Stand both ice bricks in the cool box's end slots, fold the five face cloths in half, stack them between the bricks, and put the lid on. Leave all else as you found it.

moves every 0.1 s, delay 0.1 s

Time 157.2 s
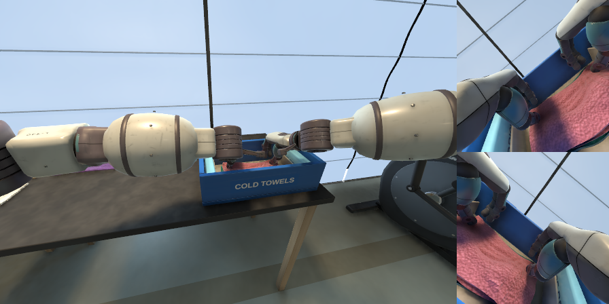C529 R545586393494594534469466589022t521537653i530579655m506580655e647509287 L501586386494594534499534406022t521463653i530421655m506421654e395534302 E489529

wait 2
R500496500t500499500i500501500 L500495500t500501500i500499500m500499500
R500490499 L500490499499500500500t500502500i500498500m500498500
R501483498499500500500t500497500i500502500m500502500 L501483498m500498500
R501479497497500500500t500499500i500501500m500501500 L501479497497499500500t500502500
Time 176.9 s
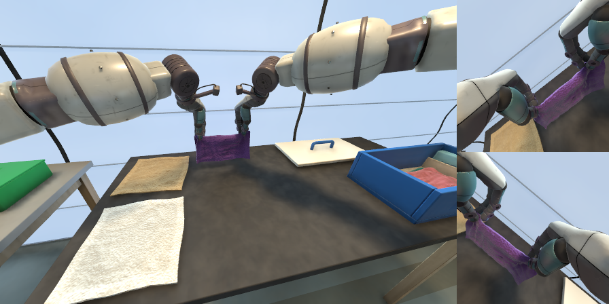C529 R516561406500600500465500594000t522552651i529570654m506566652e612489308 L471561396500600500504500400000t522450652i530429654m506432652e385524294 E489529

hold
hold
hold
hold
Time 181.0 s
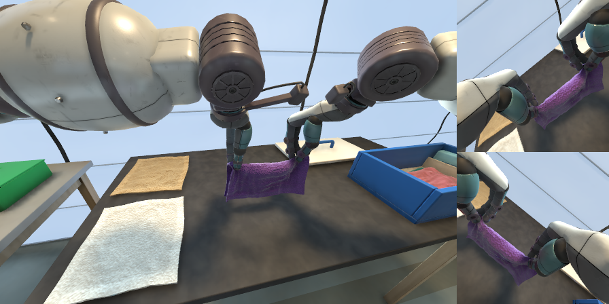C529 R549556344500600500466500594000t522552651i529570654m506566652e660509264 L506556335500600500502500400000t523450652i530429654m506432652e391511294 E489529

hold
hold
B499499500
B497496500
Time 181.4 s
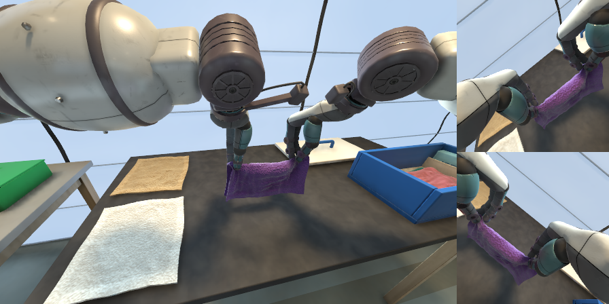C529 R549556344500600500466500594000t522552651i529570654m506566652e660509264 L506556335500600500502500400000t523450652i530429654m506432652e391512294 E489529

B494492500
B489486500
B485481500
R502499499 B481476500
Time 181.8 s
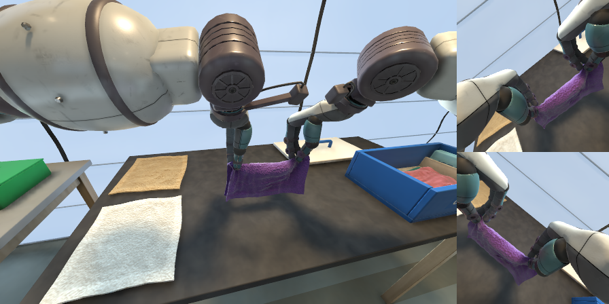C529 R549556344500600499466501594000t522552651i529570654m506566652e661509264 L506556335501600500502500400000t522450652i530429654m506432652e391511294 E489529

R502499499 B478472499
B476469499
B473466500
B471464500
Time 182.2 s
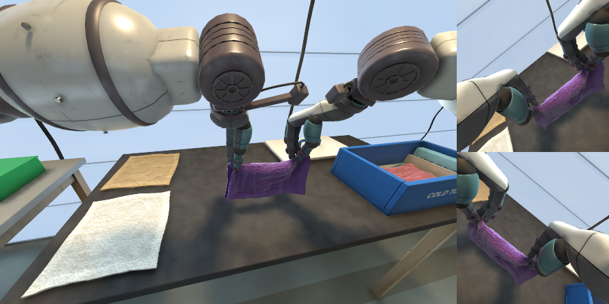C529 R550555344500600500466500594000t522552651i529570654m506566652e660509264 L506556335501600500502500400000t523450652i530429654m506432652e391512294 E489529

B470462500
B469461500
B469460500
B469460500
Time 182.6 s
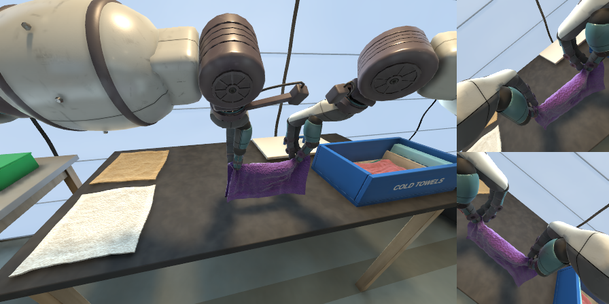C529 R549555344500600500466500594000t522552651i529570654m506566652e662509263 L506556335500600500502500400000t523450652i530429654m506432652e393512293 E489529

B470462499
B472464499
B474467500
B476469500
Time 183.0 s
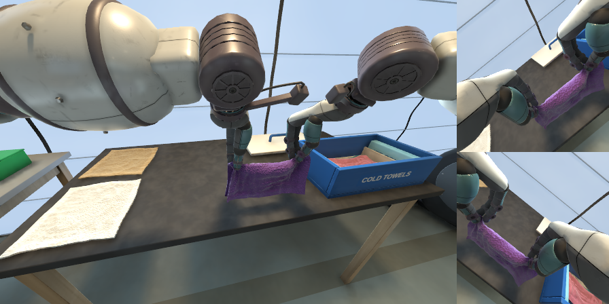C528 R549555345500600500466500594000t522552651i529570654m506566652e662509264 L505556335500600500502500400000t523450652i530429654m506432652e392512294 E489529

B479473500
B482477500
B486482500
B490487500
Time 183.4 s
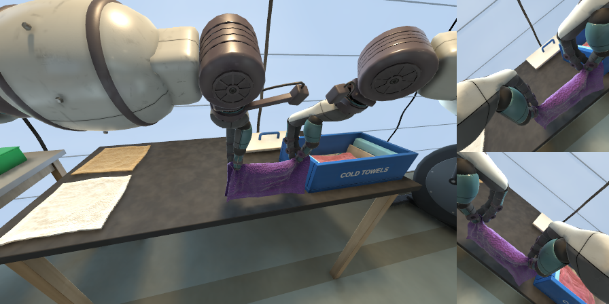C529 R549556344500600500466500594000t522552651i529570654m506566652e661509264 L505556335500600500502500400000t523450652i530429654m506432652e391512294 E489529

B494493500
B497497500
B500498500
B500495500
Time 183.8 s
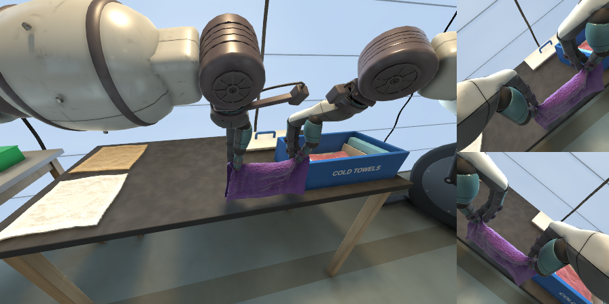C529 R549556344500600500466500594000t522552651i529570654m506566652e660509264 L505556335500600500502500400000t523450652i530429654m506432652e390511294 E489529

B500490500
B500486500
B500483500
B500480500
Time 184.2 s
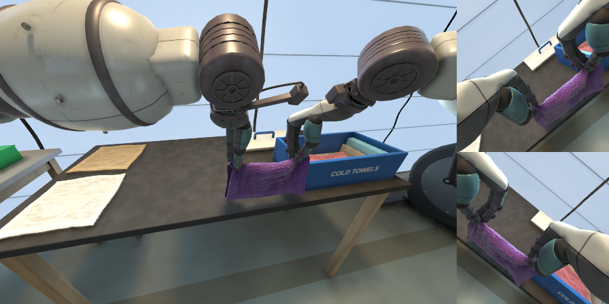C529 R549555344500600500466500594000t522552651i529570654m506566652e660509265 L506556335501600500502500400000t523450652i530429654m506432652e391512294 E489529

B500477500
B500473500
B500470500
B500468500
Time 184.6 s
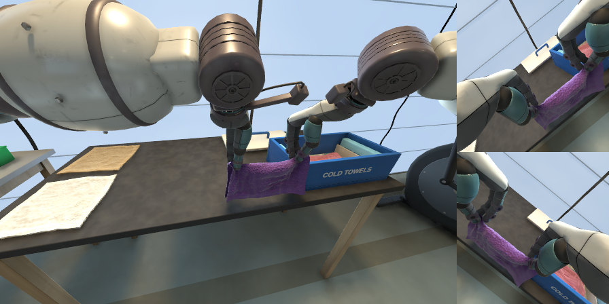C529 R550555344500600500466500594000t522552651i529570654m506566652e662509265 L506556335501600500502500400000t523450652i530429654m506432652e392512295 E489529

B500466500
B500464500
B500462500
B500461500
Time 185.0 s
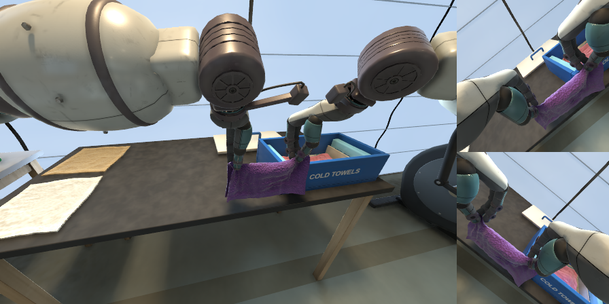C529 R550555344500600500466500594000t522552651i529570654m506566652e662509265 L506556335500600500502500400000t523450652i530429654m506432652e393512295 E489529

B500460499
B500459500
B500459500
B500458500
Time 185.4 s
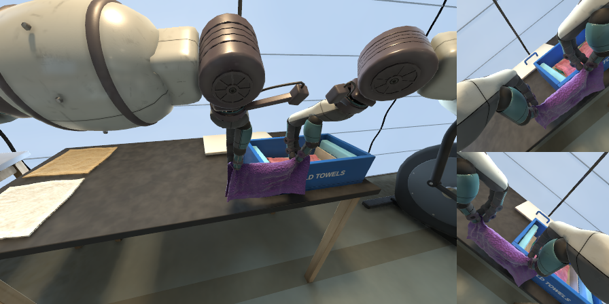C529 R549555344500600500466500594000t522552651i529570654m506566652e662509265 L506556335500600500502500400000t523450652i530429654m506432652e393512295 E489529

B500458500
B500459500
B500460500
B500462500
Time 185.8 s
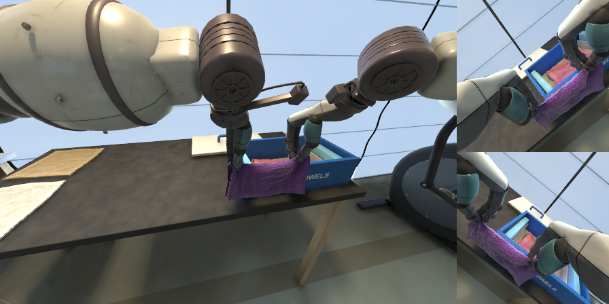C529 R549556344500600500466500594000t522552651i529570654m506566652e662509265 L505556335500600500502500400000t523450652i530429654m506432652e392512295 E489529

B500463500
B500465500
B500466500
B500469500
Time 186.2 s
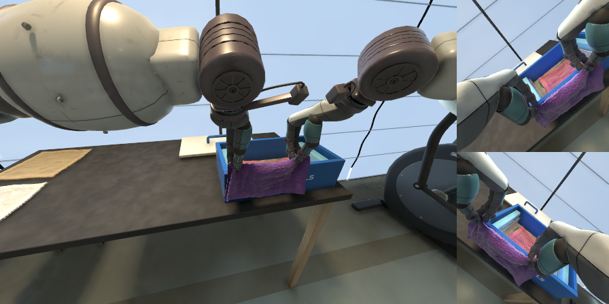C529 R549555344500600500466500594000t522552651i529570654m506566652e660509264 L506556335500600500502500400000t523450652i530429654m506432652e390511294 E489529

B500472500
B500475500
B500478500
B500481500
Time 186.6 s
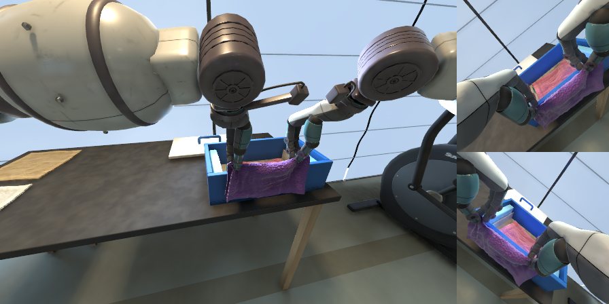C529 R549556344500600500466500594000t522552651i529570654m506566652e661509265 L505556335500600500502500400000t523450652i530429654m506432652e391511295 E489529

B500485500
B500488500
B500492500
B500495500
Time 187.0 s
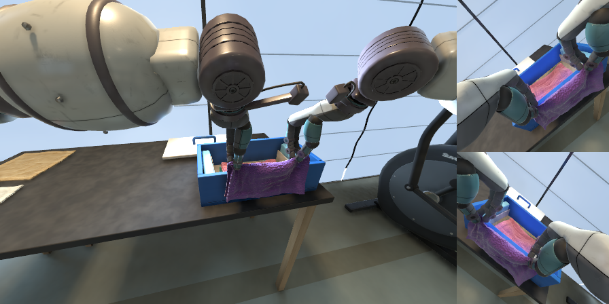C529 R549556344500600500466500594000t522552651i529570654m506566652e660509264 L505556335500600500502500400000t523450652i530429654m506432652e390511294 E489529

hold
hold
hold
R500500503 L500500503
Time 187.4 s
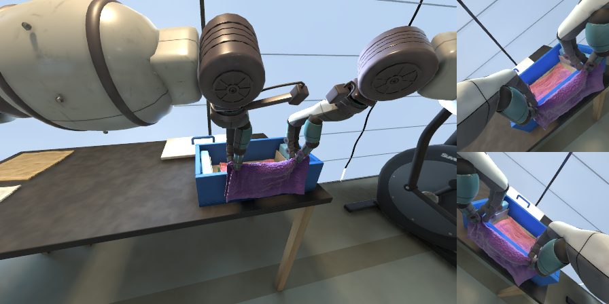C529 R549556344500600500466500594000t522552651i529570654m506566652e660509264 L506556335500600500502500400000t523450652i530429654m506432652e391511294 E489529

R500501506 L500501507
R500502511 L499502511
R499503514 L499503513
R499503515500501500500 L499503514500501500500
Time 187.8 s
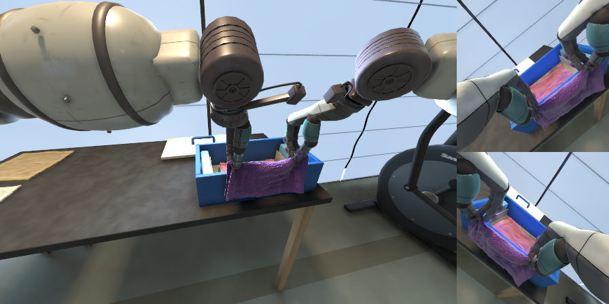C529 R549556347500600500466500594000t522552651i529570654m506566652e659508265 L505556338500600500502500400000t523450652i530429654m506432652e391512295 E489529

R499504514 L499503515
R499504514 L498503515
R498504514 L498504515
R498504514 L498505514e500503501
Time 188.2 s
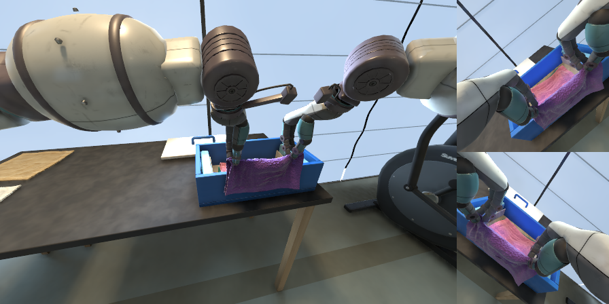C529 R549557353500600499467501594000t522552651i529570654m506566652e657505268 L505557344500600500501500400000t523450652i530429654m506432652e391514296 E489529

R498505514501501500500 L498505514e501502501
R498505514 L498504514501501500500e498503500
R498506513502500500500 L498505513e499505501
R498506513503500501500 L498506513502500500500e499505501
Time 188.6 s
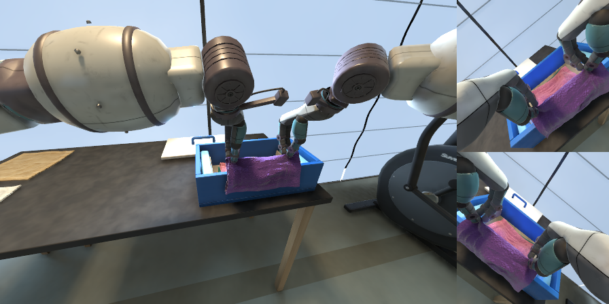C529 R548559358500600500468500595000t522552651i529570654m506566652e654503271 L504559350500600500500500400000t523450652i530429654m506432652e391516296 E489529

R498506512503500501500 L498506513503500500500e499504501
R498508511503500501500 L498508512504500501500e498505501
R497507512503500501500 L498507512504500501500e499503501
R498510511503500501500 L498510511503500501500
